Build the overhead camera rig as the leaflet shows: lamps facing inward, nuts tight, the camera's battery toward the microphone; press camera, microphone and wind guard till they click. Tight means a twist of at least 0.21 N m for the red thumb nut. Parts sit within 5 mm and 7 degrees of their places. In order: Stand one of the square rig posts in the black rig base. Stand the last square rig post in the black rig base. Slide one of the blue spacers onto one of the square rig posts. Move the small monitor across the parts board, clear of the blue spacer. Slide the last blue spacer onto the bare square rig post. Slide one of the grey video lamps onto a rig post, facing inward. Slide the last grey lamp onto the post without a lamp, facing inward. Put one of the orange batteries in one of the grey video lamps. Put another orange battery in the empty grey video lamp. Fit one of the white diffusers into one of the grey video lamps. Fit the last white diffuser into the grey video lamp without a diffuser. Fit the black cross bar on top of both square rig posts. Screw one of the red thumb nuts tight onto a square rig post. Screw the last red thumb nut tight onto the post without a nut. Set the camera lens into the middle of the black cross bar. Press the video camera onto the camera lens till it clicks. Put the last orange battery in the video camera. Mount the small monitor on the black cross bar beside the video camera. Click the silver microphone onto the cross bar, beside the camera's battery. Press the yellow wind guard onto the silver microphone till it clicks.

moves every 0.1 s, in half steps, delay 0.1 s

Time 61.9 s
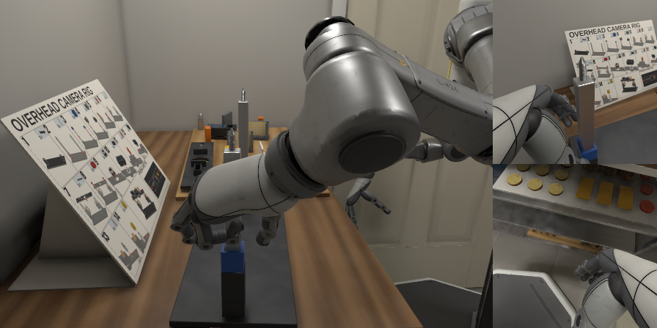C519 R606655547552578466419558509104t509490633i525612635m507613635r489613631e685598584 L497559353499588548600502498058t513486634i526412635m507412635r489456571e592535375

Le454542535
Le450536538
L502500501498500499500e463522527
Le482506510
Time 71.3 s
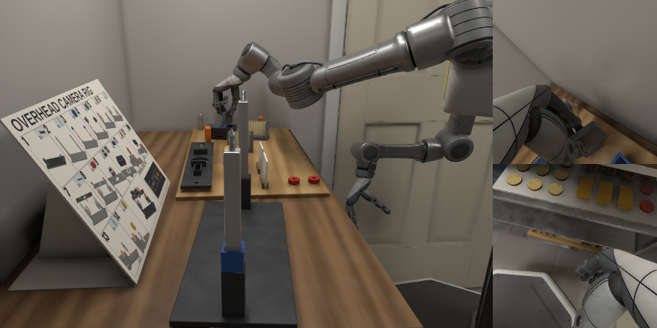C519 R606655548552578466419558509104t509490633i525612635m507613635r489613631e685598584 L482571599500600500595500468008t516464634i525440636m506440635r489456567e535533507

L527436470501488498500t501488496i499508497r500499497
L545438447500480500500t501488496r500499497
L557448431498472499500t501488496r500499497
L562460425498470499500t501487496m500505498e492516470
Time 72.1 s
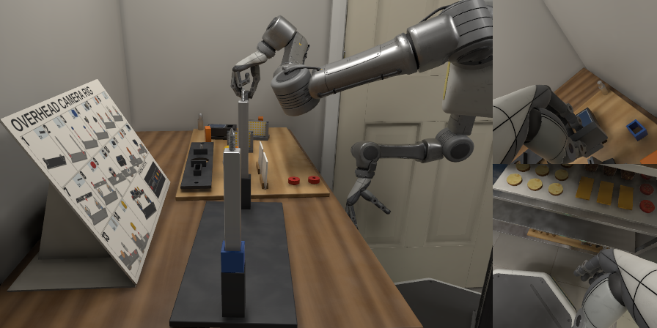C519 R606655548552578466419558508104t509490633i525612635m507613635r489613631e685598584 L504553573499600502600501505007t516464634i526440636m506440635r489454560e529533490

L564520419498468496500t500487496e455386434
L563532421496468495500t500487496e472408453
L562540425496470495500t500487496e484434465
L559544430498470496500t500487496e490452473
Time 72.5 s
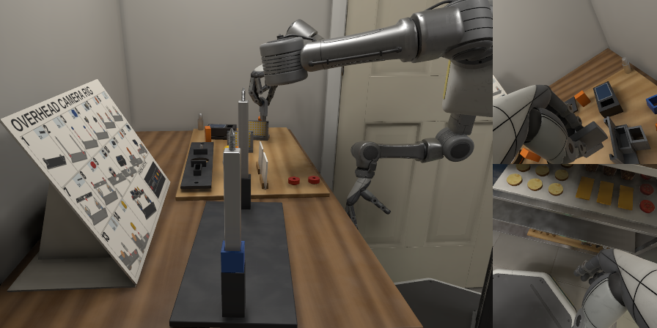C519 R606655547552578466419558509104t509490633i525612635m507613635r489613631e685598584 L516559558498600501597501525007t516464634i526440636m506440635r489453560e522513477

L552542440498474496500t500487496e495468485
L540540452498480496500t500487496e497486489
L527538470498488496500t500487496e499492497
L515534483497492498500t500487496e500488504
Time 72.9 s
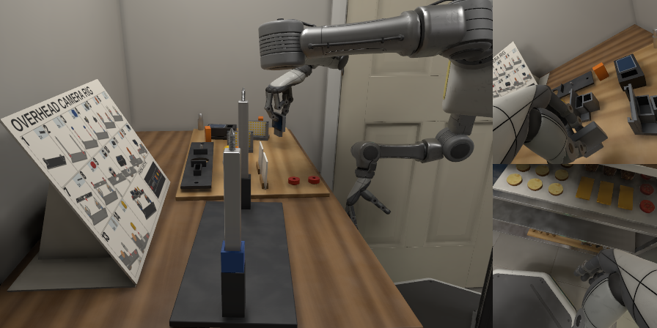C519 R606655548552578466419558509104t509490633i525612635m507613635r489613631e685598584 L527569546500600501591500542007t516464634i526440636m506440635r489453560e521509474

L507520492498496499500t500487496e500490504
Lt500487496e499492502
Lt500487496
Lt500487496
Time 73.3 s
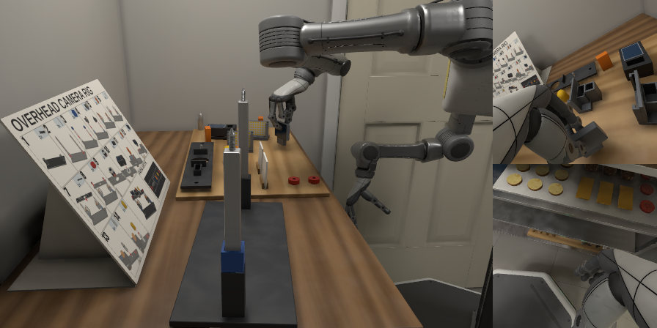C519 R606655548552578466419558509104t509490633i525612635m507613635r489613631e685599584 L527572545500600500590500543007t516464634i526440636m506440635r489453560e521507475

Lt500487496
Lt500487496
L503502499t500487496
L504506500502500501500t500487496
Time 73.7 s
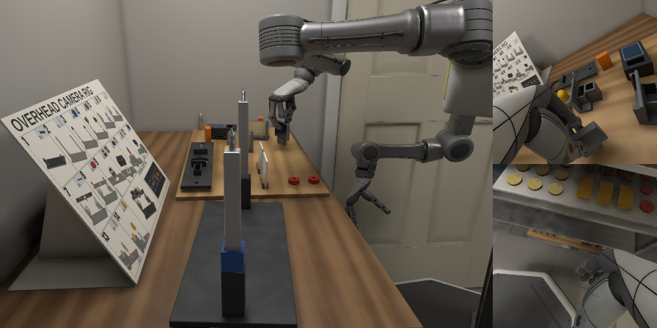C519 R606655548552578466419558509104t509490633i525612635m507613635r489613631e685598584 L527572545500600500590500543007t516464634i526440636m506440635r489453560e521507475

L504508500t500487496e500502500
L503508499503502499500t500487496e499494497
L503508499504502500500t500487496e499494497
L503508499t500487496e500496500
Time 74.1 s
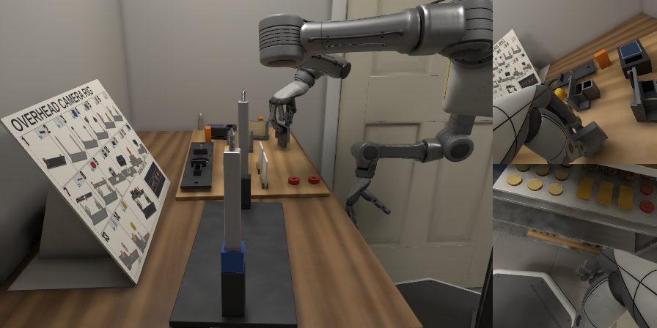C519 R606655548552578466419558509104t509490633i525612635m507613635r489613631e685599584 L528575545500600502591499542007t516464634i526440636m506440635r489453560e521507475

L502504501t500487496e500488504
L502502501t500487496e500486507
Lt500487496e500486504
L501498498t499487496
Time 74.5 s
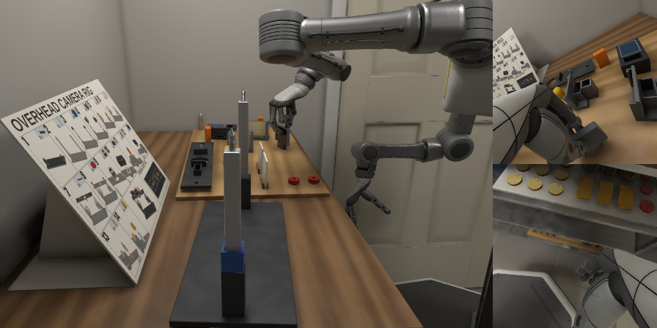C519 R606655548552578466419558508104t509490633i525612635m507613635r489613631e685598584 L528575546500600502591499542007t516464634i526440636m506440635r489453560e521504476

Lt499487496
Lt499487496
Lt499487496
Lt499491497i499505498m500504499
Lt500497499i500502499m500501499
L503496499t500501500i500499500m500499500
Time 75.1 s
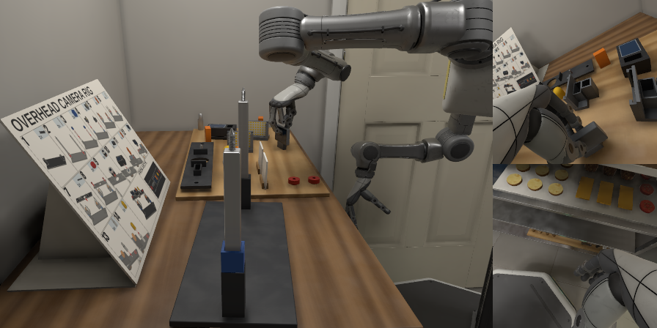C519 R606655548552578466419558509104t509490633i525612635m507613635r489613631e685598584 L528576545500600502591499542009t516465634i526440635m507439635r489453560e521504475

hold
L502492501i500499500m500499500
L501476503t500501500i500499500m500499500e499466506
L497460510502502501500t500503500i500497500m500497500e501440510
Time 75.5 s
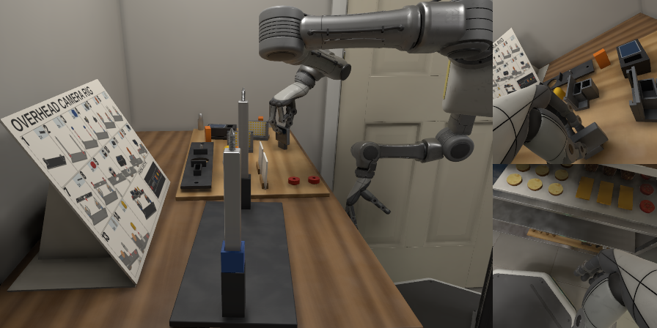C519 R606655548552578466419558509104t509490633i525612635m507613635r489613631e685598584 L527573546500600502591499542011t516466634i526438636m507438635r489453560e521501476

L484452532508508502500t499506500i500492500m500492500r500501503e502448508
L470452554513512505500t499508500i500488500m500489500r500503506
L461454570517516507500t498510500i500487500m500488500r500503507
L456460579518520508500i500490500m500491500r500502507
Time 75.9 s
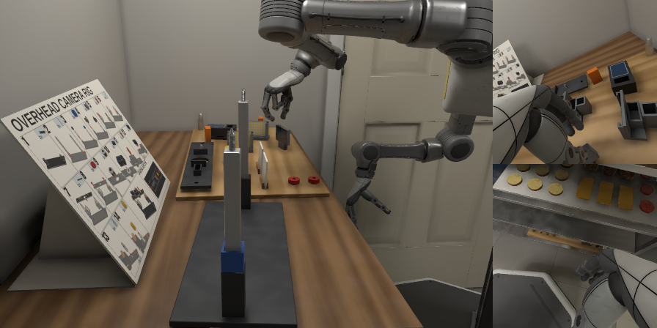C519 R606655548552578466419558509104t509490633i525612635m507613635r489613631e685598584 L521564557497599511594499534031t514474634i526426636m507426635r489456566e521493478

L455474585521522508500r500500505
L453488588522522506500t500501500r500500503
L452504586525522505500t500499500
L452518586525522505500r500500501
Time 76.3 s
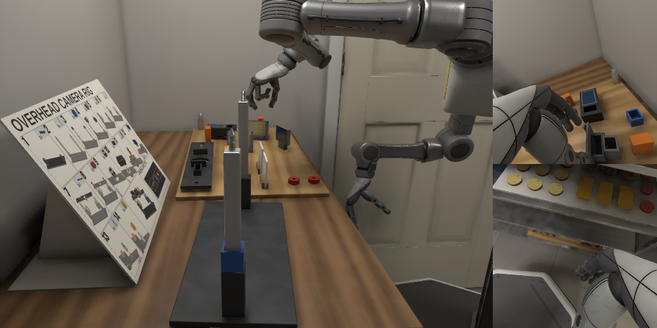C519 R606655548552578466419558509104t509490633i525612635m507613635r489613631e685598584 L510561577496597526598499519040t514478634i526421636m507421635r489457571e521496482

L452534581523520504500
L454542578523518504500
L461542567520516505500
L469538556519514504500e508544518
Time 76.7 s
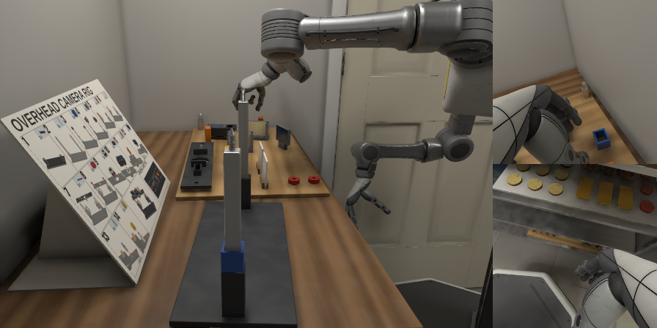C519 R606655548552578466419558509104t509490633i525612635m507613635r489613631e685598584 L500569594499592539600499505040t514477634i526421636m507421635r489456571e523507487

L477530542515512502500
L483522529511508502500
L493512517508504502500
L500504504504502500500
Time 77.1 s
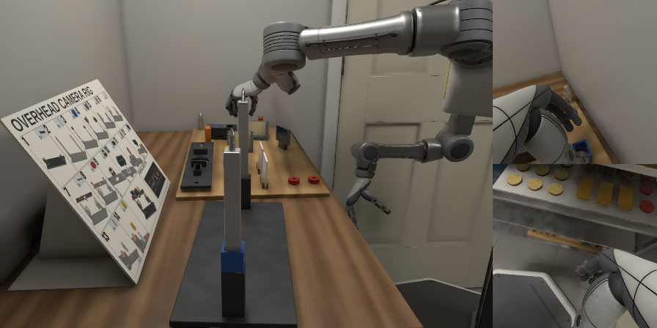C519 R606655548552578466419558509104t509490633i525612635m507613635r489613631e685598584 L496574602501589546600500498040t514477634i526421636m507421635r489456571e524512490

hold
hold
hold
Le504536500
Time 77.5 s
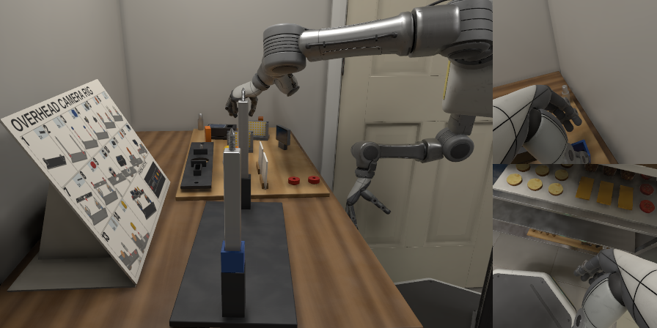C519 R606655548552578466419558509104t509490633i525612635m507613635r489613631e685598584 L496574602501588547600500498040t514477634i526421636m507421635r489456571e524512490

L502498501e510570494
Le516584496
Le523586497
Le528586503
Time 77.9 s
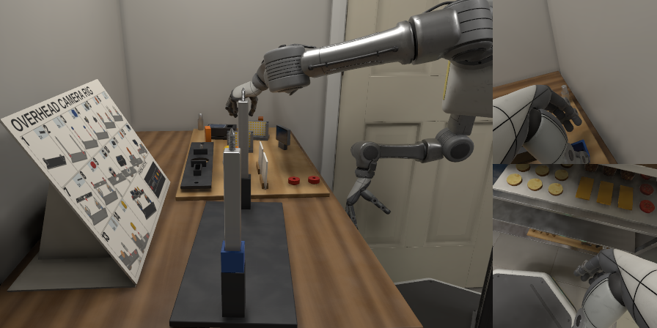C519 R606655548552578466419558509104t509490633i525612635m507613635r489613631e685598584 L496574602502588547600499497040t514477634i526421636m507421635r489456571e527528488

Le533584510
Le539582513
Le543578518
L501500498e532552516
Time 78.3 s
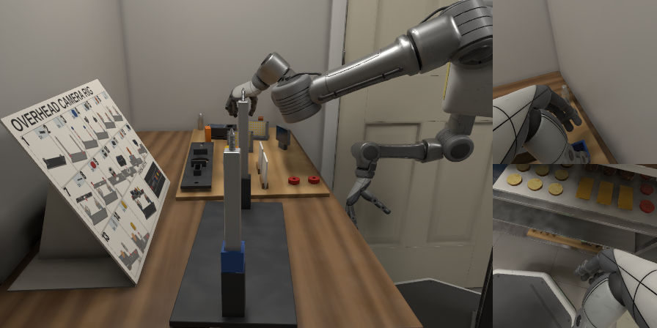C519 R606655548552578466419558509104t509490633i525612635m507613635r489613631e685598584 L496574602502588547600499497040t514477634i526421636m507421635r489456571e534545490

Le516522509
hold
hold
hold
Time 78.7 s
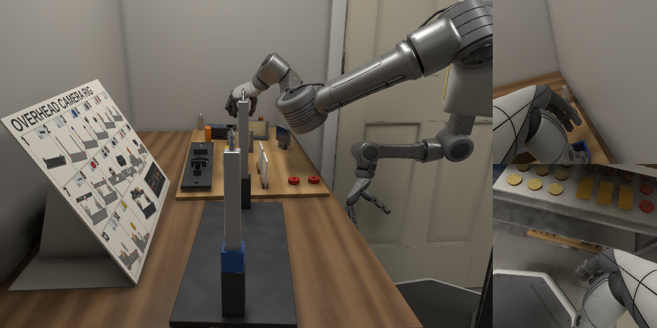C519 R606655548552578466419558509104t509490633i525612635m507613635r489613631e685598584 L496574602502588547600500498040t514477634i526421636m507421635r489456571e536548491

L503516499
L503532499
L501540498501498503500
L501538498
